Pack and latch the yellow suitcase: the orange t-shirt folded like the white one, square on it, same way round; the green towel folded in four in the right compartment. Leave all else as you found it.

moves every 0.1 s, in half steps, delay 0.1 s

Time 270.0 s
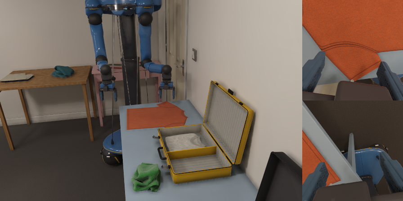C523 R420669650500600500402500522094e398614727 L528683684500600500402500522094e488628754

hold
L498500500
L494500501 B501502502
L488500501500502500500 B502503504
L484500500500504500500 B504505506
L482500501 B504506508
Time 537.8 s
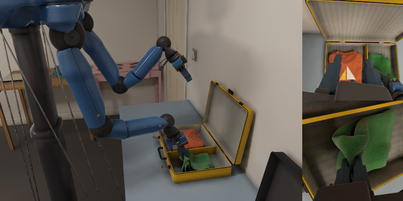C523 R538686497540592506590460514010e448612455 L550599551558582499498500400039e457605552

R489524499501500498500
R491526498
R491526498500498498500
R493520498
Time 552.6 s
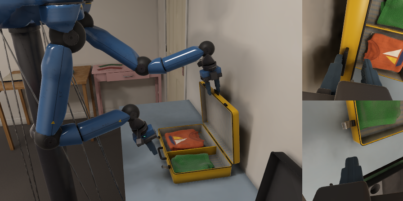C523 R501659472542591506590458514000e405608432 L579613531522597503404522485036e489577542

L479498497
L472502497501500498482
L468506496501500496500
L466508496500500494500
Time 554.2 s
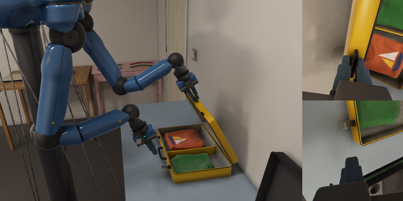C523 R501659472541591506590458514000e405609432 L554619528546589507412546487013e458603542

L472514497503500487500
L474514496503500489500
L481512497502500491500
L487508497500500494500
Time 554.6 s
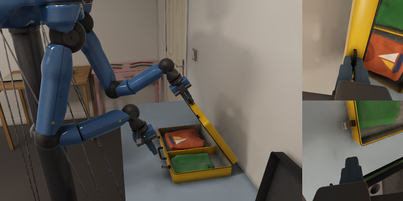C523 R501659472541591506590458514000e405609432 L548622527554584508417555487008e448608543

L493504498
hold
L500500500
hold
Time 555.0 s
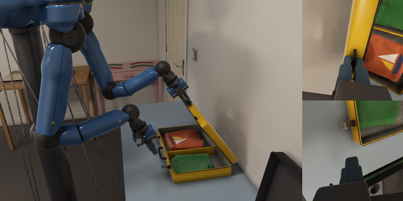C523 R501659472542591506590458514000e405608432 L546623526556582509419557488008e444609544

L498502500500500500505
L492508500501500496500
L485512500502498491515
L477518500501498489500
L470524497501500487528
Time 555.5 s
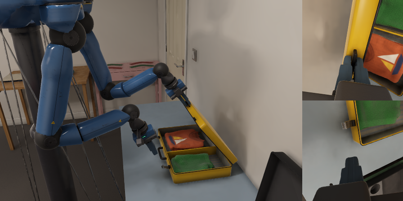C523 R501659472541591506590458514000e405609432 L545625526559580510421559488008e441610545

L468526496501500487500
L468528496501500489500
L470530495502500491500
L472530497500500494500
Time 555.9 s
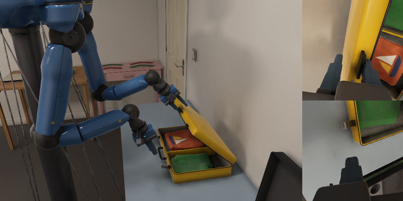C523 R501659472542591506590458514000e405608432 L538631525566575510426566488036e429613548

L472532497500500494500
L472534497502500493500
L474534496500500494500
L476534496500500494500
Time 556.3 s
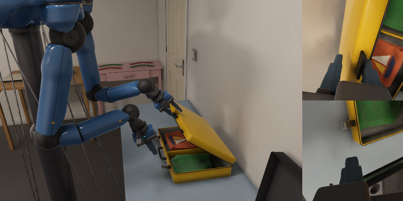C523 R501659472541591506590458514000e405609432 L531638525569571511430570489036e420614551

L476534496501500496500
L476536496501500496500
L479536497501500496500
L479538497
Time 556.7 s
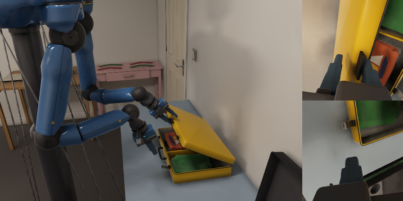C523 R501659472542591506590458514000e405608432 L526646524572568512433573489036e414614555

L481540497500500498500
L483538498499500496500
L483540498
L485540498501500498500
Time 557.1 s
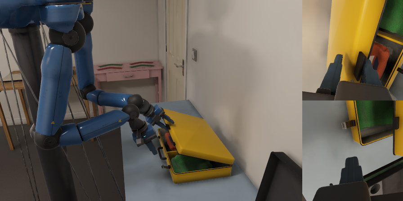C523 R501659472542591506590458514000e405608432 L522655523574566512435575489036e410614557

L487540497
L487542497500500498500
L487548497500500498500
L487552499
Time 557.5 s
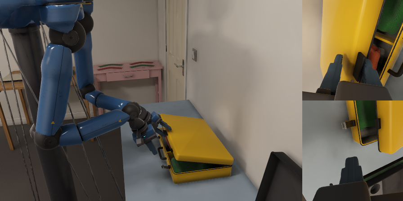C523 R501659472542591506590458514000e405608432 L518664522575565512436576490037e408613559

L489544499
L494534500
L496528499
L498522500
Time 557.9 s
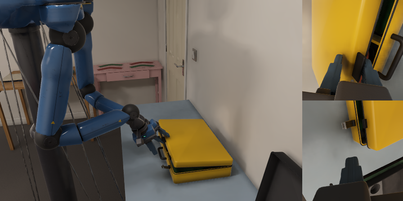C523 R501659472542591506590458514000e405608432 L516674522575565512436576490037e409613559

L498520500
L498518500
L500516500
L500514500
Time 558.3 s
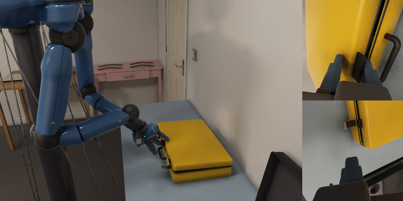C523 R501659472542591506590458514000e405608432 L516679522575565512436576490037e410614558

L500512500500500498500
L500512500
L500510500
L500512500
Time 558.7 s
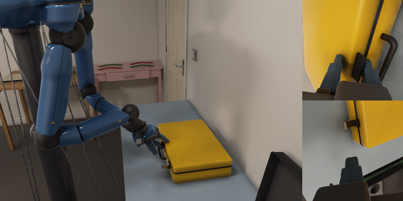C523 R501659472542591506590458514000e405608432 L516682522576564512437577490037e410614557

L498514500
hold
L498514500
hold
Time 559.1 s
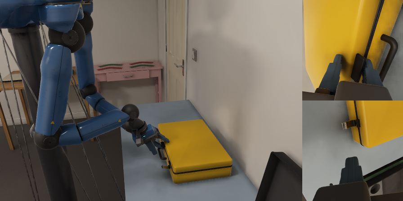C523 R501659472542591506590458514000e405608432 L516682522577563512438578490038e411614557

hold
R501512506500500494500
R502524514501500489500
R499536519503500487500
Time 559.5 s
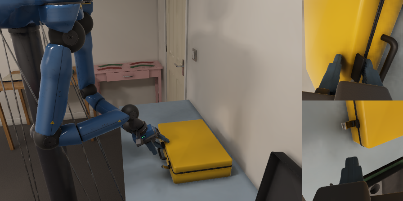C523 R501660473543590506589456514000e405608432 L516682522577562512439578490038e411614557

R499542521504500483500
R499546521503500481500
R501544520503500481500
R501540518504498483500
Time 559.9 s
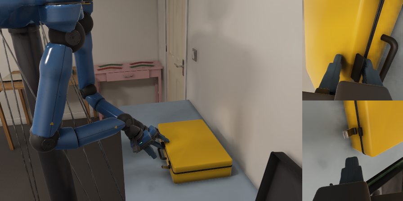C523 R500669477554584508583445513000e405607426 L516682522577562512439578490039e411614557

R500538516504498483500
R502538516503500481500
R502538514503500481500
R501536512502500483500
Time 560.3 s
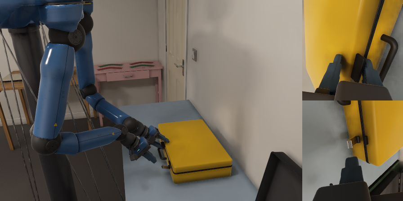C523 R500678481566574510574433512000e409607422 L516682522577562512439578490038e411614557

R502532510504500483500
R504530507504500483500
R503532505504500483500
R505530505502500485500
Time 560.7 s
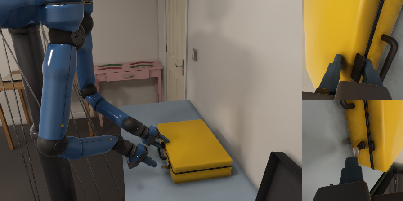C523 R501686484576564512563423510000e414608422 L516682522577562512439578490039e411614557

R509528504501500489500
R526528504502500493500
R538526505
R536520503
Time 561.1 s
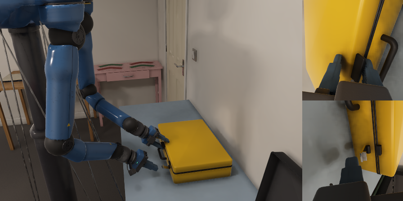C523 R503692485581557514556418509000e418610426 L516682522577562512439578490039e411614557

R525514502
R515506500
hold
hold
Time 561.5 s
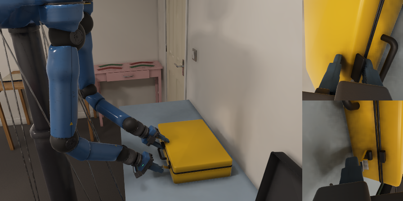C523 R509695486581557514556418509000e420612432 L516682522577562512439578490038e411614557

hold
hold
R502496500
R502492501498502500500
R502492501
